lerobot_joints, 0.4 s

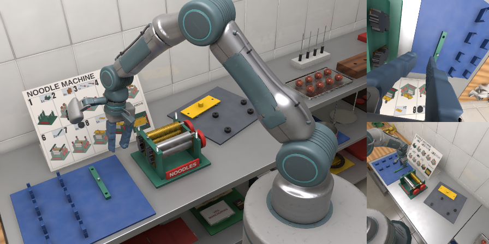R joints -17 35 96 16 44 19, 591 219 142, 4 21 -98, 22 95 21, 24. Torso joints 233. Base. Camera -326 705 928, 62 -54 -57, -68 -73 -5
{"j1.pos": -17.0, "j2.pos": 35.4, "j3.pos": 96.4, "j4.pos": 15.6, "j5.pos": 43.6, "j6.pos": 18.9, "grip.pos": 27, "t1.pos": 232.6, "forward.pos": 0.0, "left.pos": 0.0, "turn_left.pos": 0.0}

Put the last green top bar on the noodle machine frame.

{"j1.pos": -22.1, "j2.pos": 45.5, "j3.pos": 88.6, "j4.pos": 16.8, "j5.pos": 39.2, "j6.pos": 22.8, "grip.pos": 27, "t1.pos": 232.6, "forward.pos": 0.0, "left.pos": 0.1, "turn_left.pos": 0.0}
